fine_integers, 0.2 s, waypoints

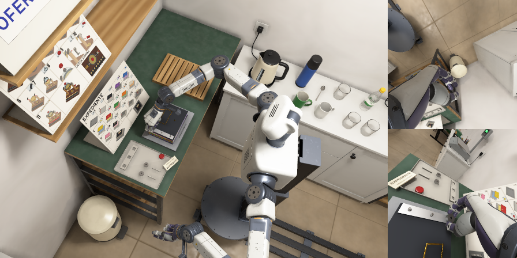R 605 -154 91, 4 1 -100, 50 86 3, 16, tips 14 32 124, 24 64 125, 6 62 125, -10 42 57, -22 41 52. L 462 403 159, 95 -3 -31, 31 1 95, 10, tips 15 -34 124, 24 -59 125, 7 -60 125, -10 -40 66, -21 -39 59. Camera 398 645 1703, -1 -46 -89, -98 -17 10
60546,-15376,9066,8105,30027,314,1607,1402,3198,12369,2392,6367,12499,618,6243,12491,-992,4231,5718,-2162,4100,5194,46209,40282,15937,14340,14227,10136,990,1522,-3444,12437,2353,-5909,12511,664,-5959,12511,-1000,-4031,6562,-2122,-3892,5928

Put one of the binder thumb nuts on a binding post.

60339,-15441,8866,15359,26981,278,135,1716,4183,12080,2267,5609,12277,617,5644,12291,-997,4308,5617,-2139,4101,5163,46302,40247,16021,14345,14229,10137,1041,1520,-3446,12435,2352,-5891,12506,646,-6040,12521,-1013,-4047,6447,-2089,-3895,5936
